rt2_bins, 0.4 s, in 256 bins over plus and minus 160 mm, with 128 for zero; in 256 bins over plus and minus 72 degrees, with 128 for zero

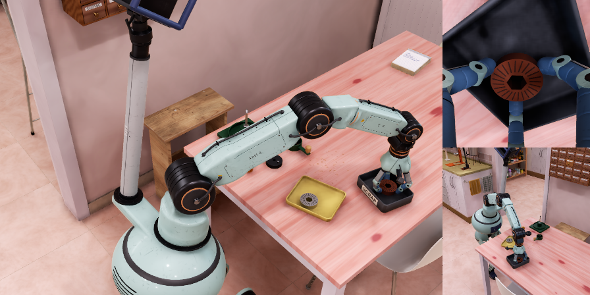R 589 -242 769, 0 0 -100, -26 97 0, 53, tips 0 -34 146, 30 17 146, -30 17 146. Base. Camera -628 -840 2056, 48 57 -67, 77 -64 0

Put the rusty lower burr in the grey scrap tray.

0 128 128 121 128 128 128 185 128 121 130 138 134 131 118 134 131 128 128 128
